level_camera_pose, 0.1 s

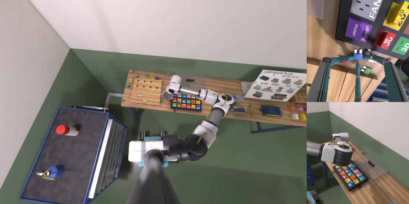R 124 1073 471, -17 99 -3, -31 -8 -95, 27, tips 0 -21 199, 19 12 199, -13 8 198. Base. Camera 1084, 0 93 36, 100 0 0
R531768368483599497469492405027t500500500i500500500m500500500 B500500500

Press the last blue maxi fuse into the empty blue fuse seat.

R532762364470595500460487409012t500504499i496495499
